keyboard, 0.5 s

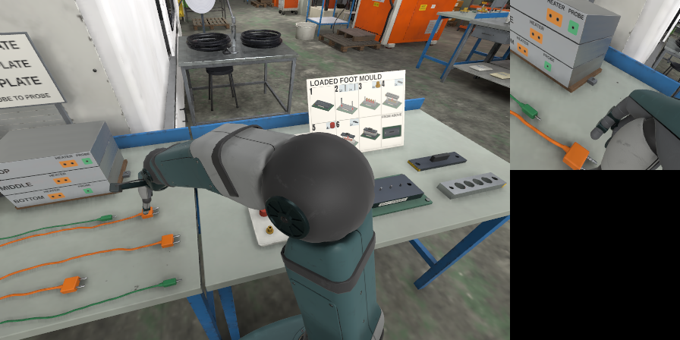R -311 500 419, -31 94 -16, -40 3 92, 28, tips 15 17 124, 15 76 125, 6 44 75. Base. Head -15 42. Camera 575, 0 67 74, 100 0 0

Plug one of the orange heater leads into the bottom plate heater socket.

> a3 f10 w4 e2 j1 x1
